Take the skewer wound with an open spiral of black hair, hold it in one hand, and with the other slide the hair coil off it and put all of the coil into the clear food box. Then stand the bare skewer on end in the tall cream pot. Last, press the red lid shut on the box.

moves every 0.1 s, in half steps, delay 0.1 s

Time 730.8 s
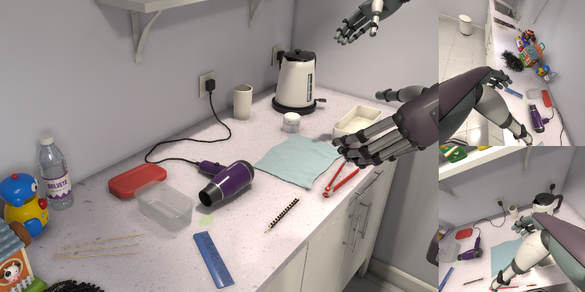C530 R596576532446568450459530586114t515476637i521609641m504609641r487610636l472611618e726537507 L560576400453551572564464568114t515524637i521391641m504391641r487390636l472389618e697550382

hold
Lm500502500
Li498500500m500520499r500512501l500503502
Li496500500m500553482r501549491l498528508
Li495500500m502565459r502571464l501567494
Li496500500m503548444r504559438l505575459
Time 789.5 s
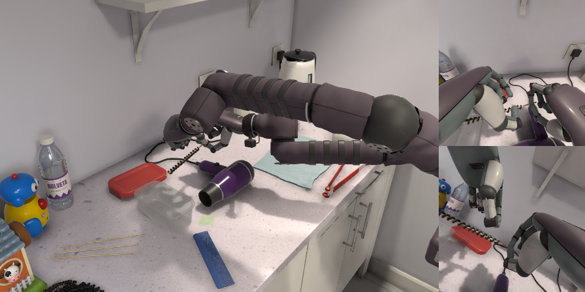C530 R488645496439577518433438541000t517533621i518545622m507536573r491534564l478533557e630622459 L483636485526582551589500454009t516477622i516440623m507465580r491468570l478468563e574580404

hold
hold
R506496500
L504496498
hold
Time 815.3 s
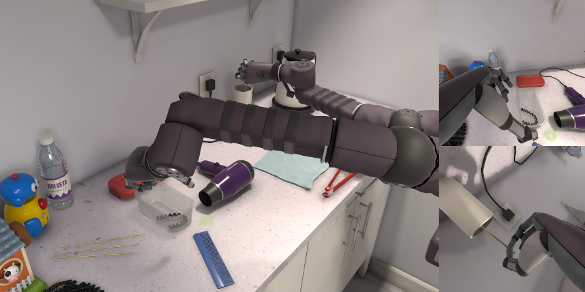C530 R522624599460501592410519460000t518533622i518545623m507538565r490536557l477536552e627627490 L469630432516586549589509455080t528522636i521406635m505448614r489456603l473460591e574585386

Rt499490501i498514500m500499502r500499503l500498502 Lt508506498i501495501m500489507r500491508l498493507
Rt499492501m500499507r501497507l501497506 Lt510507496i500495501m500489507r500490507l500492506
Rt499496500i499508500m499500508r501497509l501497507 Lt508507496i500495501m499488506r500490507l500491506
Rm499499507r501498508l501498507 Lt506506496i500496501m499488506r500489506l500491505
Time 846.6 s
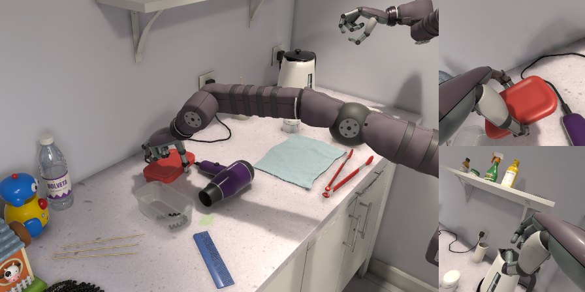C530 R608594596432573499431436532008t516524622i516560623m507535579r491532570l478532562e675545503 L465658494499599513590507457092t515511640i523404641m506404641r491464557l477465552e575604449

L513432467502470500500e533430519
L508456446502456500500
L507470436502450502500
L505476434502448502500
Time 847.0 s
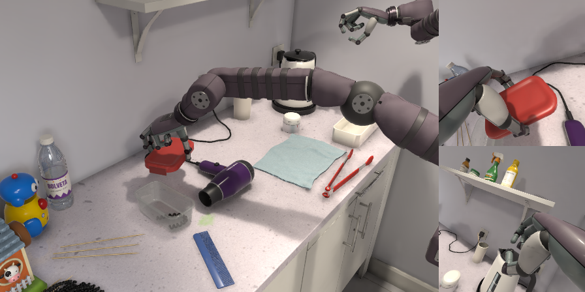C530 R608594596432573499431436532008t516524622i516560623m507535579r491532570l478532562e675545503 L466647489496599513596507475092t515511640i523404641m506404641r491464557l477465552e580592451

L505484434502446500500
L503492436502446500500
L503498438502446500500
L503500438500448502500
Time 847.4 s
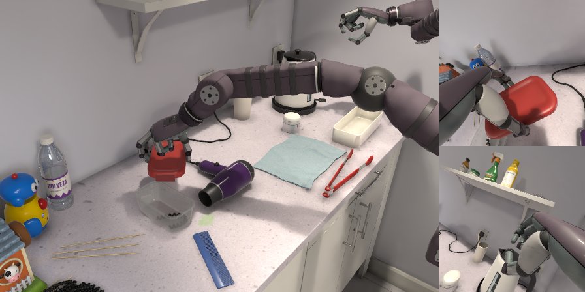C530 R608594596432573499431436532008t516524622i516560623m507535579r491532570l478532562e675545503 L466645478492599513600507506092t515511640i523404641m506404641r491464557l477465552e587586456

L505500438500448502500
L505500440502448500500
L505500440502448500500
L505502440502446500500
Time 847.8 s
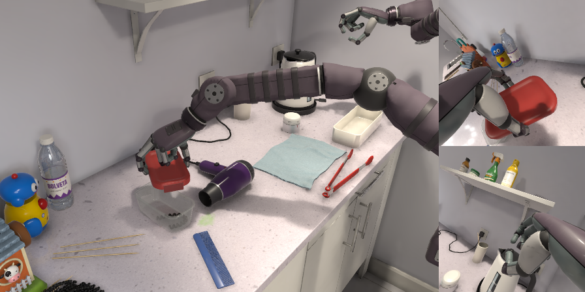C530 R608594596432573499431436532008t516524622i516560623m507535579r491532570l478532562e675545503 L466645467487599511593507537092t515511640i523404641m506404641r491464557l477465552e589588461

L505502440502448500500
L502500442502450500500
L502500446500454500500t500475502m500514499l500499500
L504506454500460500500
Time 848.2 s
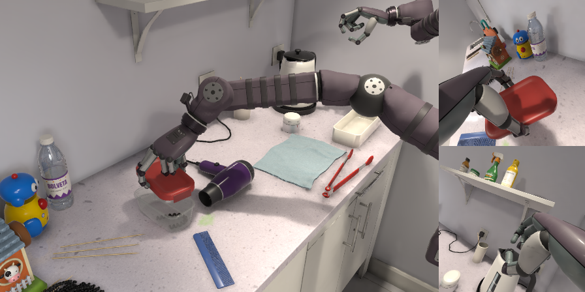C530 R608594596432573499431436532008t516524622i516560623m507535579r491532570l478532562e675545503 L466646457484598509577507564092t515511640i523404641m506404641r491464557l477465552e589592463

L504522468500472500500
L504530480500482500500
L503534490
L502526496
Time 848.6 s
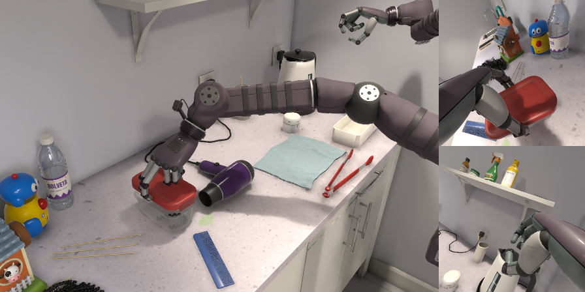C530 R608594596432573499431436532008t516524622i516560623m507535579r491532570l478532562e675545503 L466649452483598506565507576092t515511640i523404641m506404641r491464557l477465552e587597463

hold
hold
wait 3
L502498500
hold
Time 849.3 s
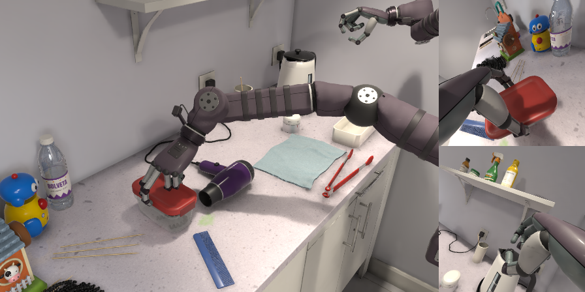C530 R608594596432573499431436532008t516524622i516560623m507535579r491532570l478532562e675545503 L466652451483598506565507576092t515511640i523404641m506404641r491464557l477465552e586599463

hold
L502498500
L500500500
L500502502
L500506502
L502508500
L502510498
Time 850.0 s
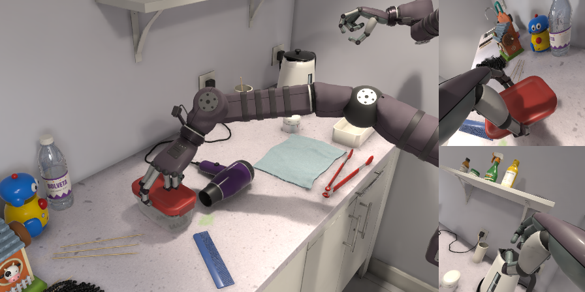C530 R608594596432573499431436532008t516524622i516560623m507535579r491532570l478532562e675545503 L466653452483598506565507576092t515511640i523404641m506404641r491464557l477465552e586599463

L504508498
hold
hold
L502500500
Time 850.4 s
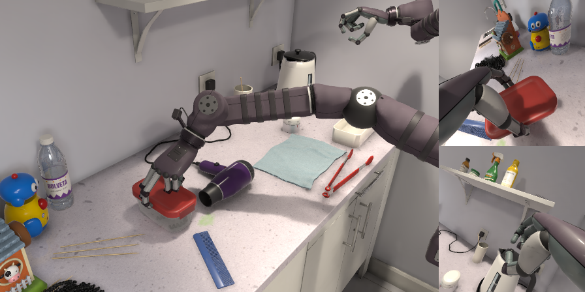C530 R608594596432573499431436532008t516524622i516560623m507535579r491532570l478532562e675545503 L466655452483598506565507576092t515511640i523404641m506404641r491464557l477465552e586600463

L502502498
hold
L502500498
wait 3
L502502498
L502504498
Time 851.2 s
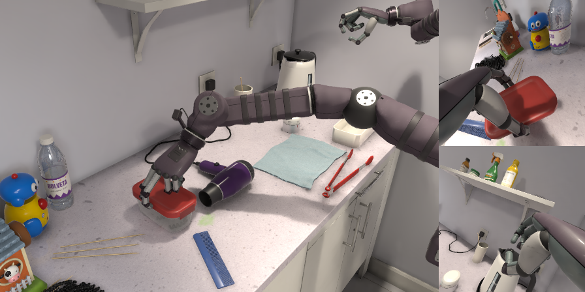C530 R608594596432573499431436532008t516524622i516560623m507535579r491532570l478532562e675545503 L466655452483598506565507576092t515511640i523404641m506404641r491464557l477465552e586600463

L502506498
hold
L502506498500500500500t500476502
Li500513500
L502502498
Lt500476502m499513499
Lt500477502
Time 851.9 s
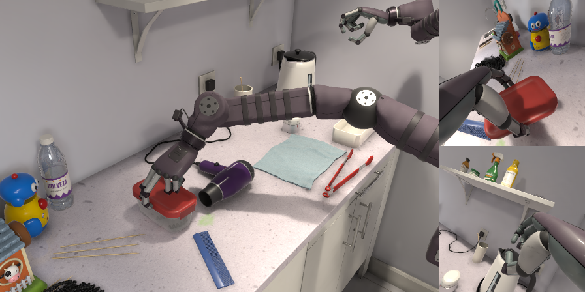C530 R608595596432573499431436532008t516524622i516560623m507535579r491532570l478532562e675545503 L466655452482598505565508576092t515511640i524404641m506404640r491464557l477465552e586601464

L500498498
L500500500
L502500502
L504498502t500478502i499511500m500512499
L506498500
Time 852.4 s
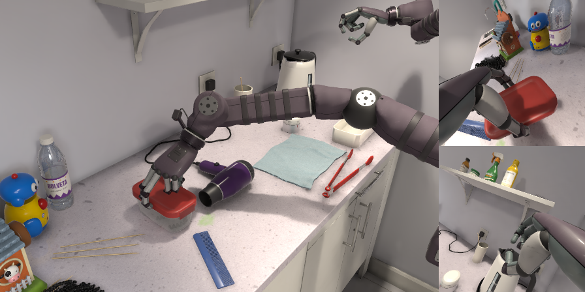C530 R608594596432573499431436532008t516524622i516560623m507535579r491532570l478532562e675545503 L466655452483598505565507576092t515512640i524405641m506405640r491464557l477465552e586601464

L504502500t501479502
L502504500
Lm500511499
L502504500
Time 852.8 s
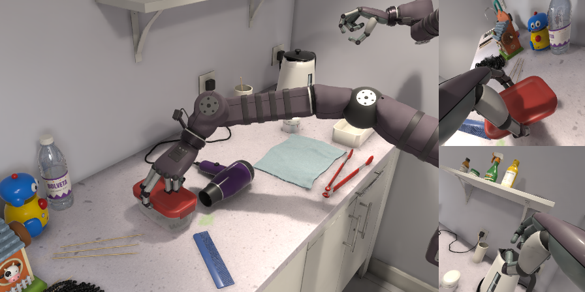C530 R608594596432573499431436532008t516524622i516560623m507535579r491532570l478532562e675545503 L466655452483598505565507576092t515512640i524405641m506405640r491464557l477465552e586600464

hold
Lt501480502
L504502498
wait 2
L502504498t500481503i499510501m499510500
L502506498
hold
L504504498t501478502i499511500m500512499
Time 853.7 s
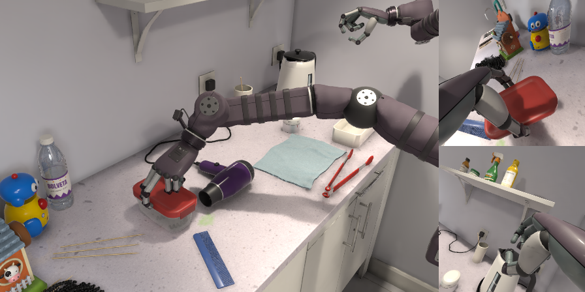C530 R609594596432573499431436532008t516524622i516560623m507535579r491532570l478532562e675545503 L466655452482598505565508576092t515512640i524405641m506404640r491464557l477465552e586600464

L504504494t501476502i499513500m500513499
Lt501475502
L500500494t500476502
L498500494
hold
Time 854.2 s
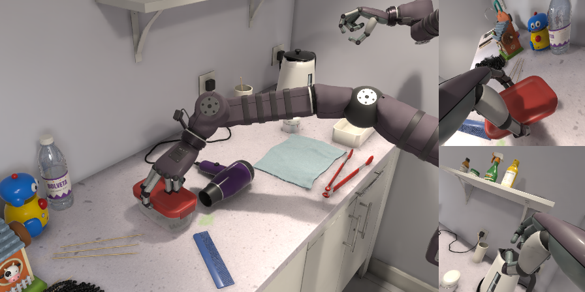C530 R608595596432573499431436532008t516524622i516560623m507535579r491532570l478532562e675545503 L466655452482598505565508576092t516512640i524405641m507405640r491464557l477465552e587600464

L498498494t500477502i499512500m499512499
hold
L500502498
L500504500
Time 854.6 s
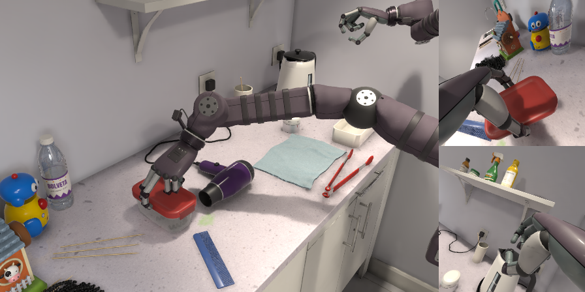C530 R608594596432573499431436532008t516524622i516560623m507535579r491532570l478532562e675545503 L466655451483598505565507576092t516512640i523405641m506405640r491464557l477465552e586600463

Lt500478502i500511500
L502504500
L502506500t500479502m500511499
L502504502
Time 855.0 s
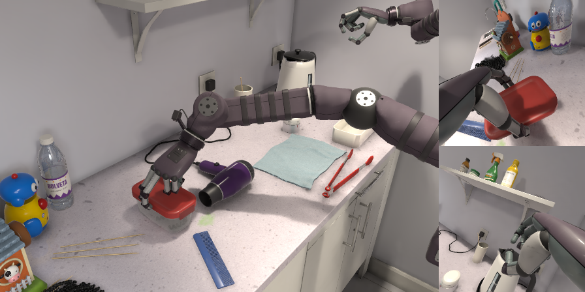C530 R608594596432573499431436532008t516524622i516560623m507535579r491532570l478532562e675545503 L465655451483598505565507576092t515512640i524405641m506405640r491464557l477465552e586601463

L500500504m500510500
L502502502t500480502i499510500
L502504500
hold
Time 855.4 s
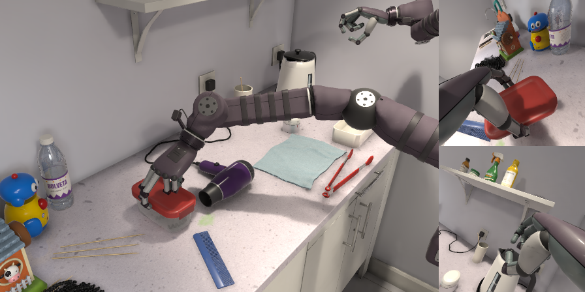C530 R608594596432573499431436532008t516524622i516560623m507535579r491532570l478532562e675545503 L465655452482598505565508576092t515512640i524405641m506405640r491464557l477465552e586601463

L502506498
hold
L504504500
L504502502
L502504502t500481503
hold
L502506500
